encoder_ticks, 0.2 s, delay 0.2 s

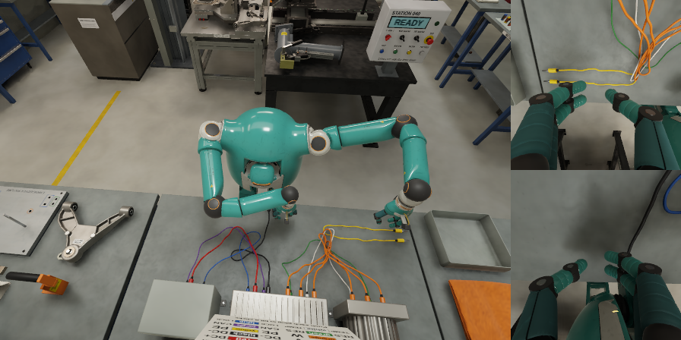R joints 88 10 -73 103 -98 94 13, 253 113 885, -11 -2 -99, 10 -100 1, 24, tips 0 -21 145, 12 20 146, -12 20 146. L joints 51 116 -37 104 -66 89 -78, 344 497 1074, 0 0 -100, -1 -100 0, 26, tips 0 22 145, 12 -22 147, -12 -21 146. Torso joints 473. Base. Camera 799 26 1972, -59 -5 -80, -8 100 0
3045,2161,1221,3217,930,3120,2201,24,0,-21,145,12,20,146,-12,20,146,2632,3363,1628,3236,1297,3060,1164,26,0,22,145,12,-22,147,-12,-21,146,473,0,0,2048

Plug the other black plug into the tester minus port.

3043,2167,1222,3230,928,3119,2206,25,0,-21,145,12,20,146,-12,20,146,2634,3370,1629,3245,1301,3059,1171,26,0,22,146,12,-22,146,-12,-21,146,473,-6,-8,2048
